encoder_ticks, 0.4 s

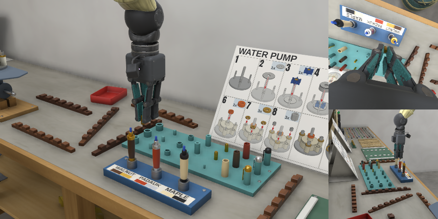R joints 142 5 8 107 -15 -36 5, 728 -193 166, 1 0 -100, -18 98 0, 9. Torso joints 647. Base. Camera 185 -852 509, 63 69 -37, 74 -67 0
3663,2107,2134,3262,1876,1635,2104,9,647,0,0,2048

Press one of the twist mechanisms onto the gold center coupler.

3683,2094,2147,3297,1883,1645,2121,0,647,0,0,2048
